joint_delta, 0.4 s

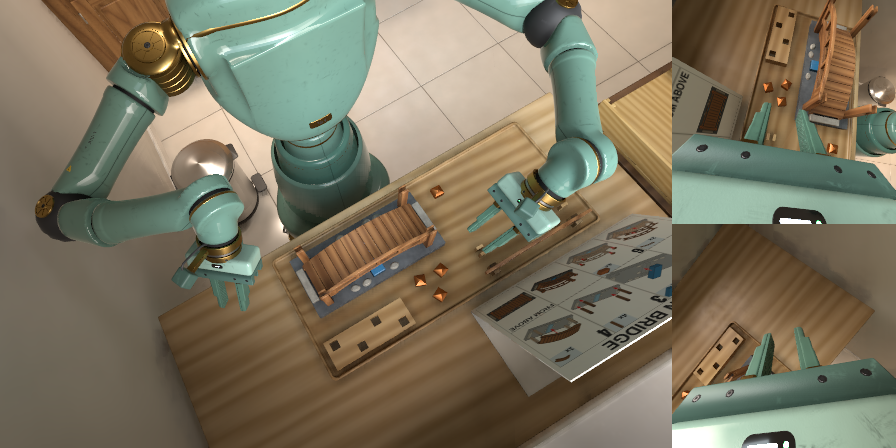R joints 84 59 -66 126 106 -136 -36, 498 -319 206, 45 -33 -83, -60 -80 -1, 30. L joints 87 38 -75 74 -93 84 -80, 597 136 166, 3 -64 -76, -100 -6 0, 36. Torso joints 292. Base. Camera 715 -136 923, -34 6 -94, 45 89 -11

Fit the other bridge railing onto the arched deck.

L506512478321525584281500 B500500500
